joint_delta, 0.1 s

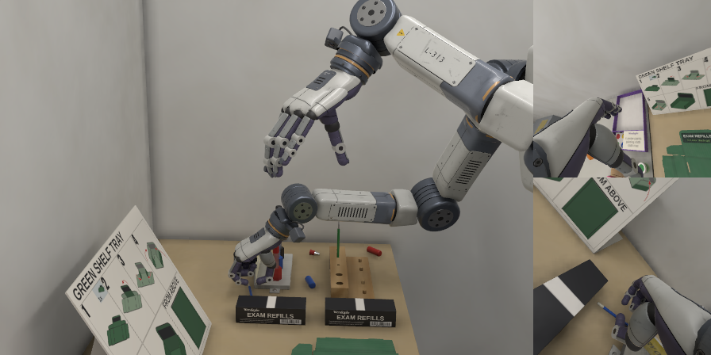R joints 3 28 11 89 17 -61 6, 517 -495 35, -3 -12 -99, 96 -29 0, 7, tips 17 30 106, 18 62 107, 7 43 73, -10 40 65, -21 39 59. L joints 91 12 -66 83 53 -98 61, 625 -8 452, 0 0 -100, -100 0 0, 96, tips 15 12 123, 21 -106 124, 4 -106 125, -13 -107 122, -28 -104 102. Torso joints 851. Base. Camera 1090 915 718, -38 -88 -27, -92 40 0

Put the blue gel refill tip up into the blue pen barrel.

R500500500499500501500499t500500500i500500501m500500501r500500501l501500500 B500500500
